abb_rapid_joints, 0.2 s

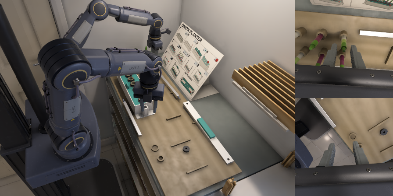R joints -16 11 -1 111 -21 65 -34, 382 -178 213, -1 0 -100, 86 -51 0, 38. L joints 9 50 8 57 -27 73 4, 616 293 124, 0 0 -100, 0 -100 0, 29. Torso joints 582. Base. Camera 144 -745 854, 28 67 -69, 93 -38 0
T_ROB_R: MoveAbsJ [-16.1,11.5,-1.4,110.7,-21.2,64.9,-34.2], vmax, fine, tool0;
T_ROB_R: g_MoveTo 38.0;
T_ROB_L: MoveAbsJ [9.3,50.5,8.0,57.4,-27.2,72.9,3.8], vmax, fine, tool0;
T_ROB_L: g_MoveTo 28.5;
Set_torso [581.9];
Set_base [0.0,0.0,0.0];

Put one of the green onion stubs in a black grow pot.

T_ROB_L: MoveAbsJ [9.8,51.6,7.7,58.7,-27.4,70.4,4.2], vmax, fine, tool0;
Set_base [0.2,0.2,0.0];
